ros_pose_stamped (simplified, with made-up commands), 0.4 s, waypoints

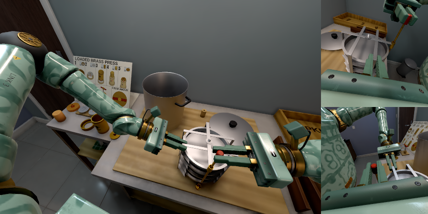R 329 -47 1107, -21 97 -15, 98 22 1, 14. L 375 46 1020, 15 -93 -34, -99 -17 0, 9. Base. Camera 133 31 1409, 68 27 -68, 37 -93 0
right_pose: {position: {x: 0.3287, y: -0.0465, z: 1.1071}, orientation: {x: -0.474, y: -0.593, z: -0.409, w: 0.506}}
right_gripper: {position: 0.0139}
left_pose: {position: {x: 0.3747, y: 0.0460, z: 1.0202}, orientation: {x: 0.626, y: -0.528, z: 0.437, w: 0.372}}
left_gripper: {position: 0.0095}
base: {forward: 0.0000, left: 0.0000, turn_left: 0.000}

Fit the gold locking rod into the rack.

right_pose: {position: {x: 0.3285, y: -0.0468, z: 1.0685}, orientation: {x: -0.475, y: -0.593, z: -0.408, w: 0.506}}
right_gripper: {position: 0.0001}
left_pose: {position: {x: 0.3752, y: 0.0460, z: 1.0197}, orientation: {x: 0.627, y: -0.526, z: 0.437, w: 0.373}}
left_gripper: {position: 0.0000}
